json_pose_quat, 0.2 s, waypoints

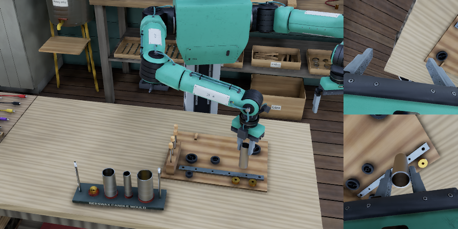R 653 50 905, 0 0 -100, 70 72 0, 34. L 622 357 1048, 0 0 -100, 0 -100 0, 110. Camera 1808 -307 1923, -81 6 -59, 8 100 -1
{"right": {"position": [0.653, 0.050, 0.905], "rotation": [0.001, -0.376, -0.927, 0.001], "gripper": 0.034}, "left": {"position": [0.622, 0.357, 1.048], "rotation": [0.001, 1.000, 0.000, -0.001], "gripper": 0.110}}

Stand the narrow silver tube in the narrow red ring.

{"right": {"position": [0.659, -0.003, 0.923], "rotation": [0.002, -0.376, -0.927, 0.003], "gripper": 0.000}}
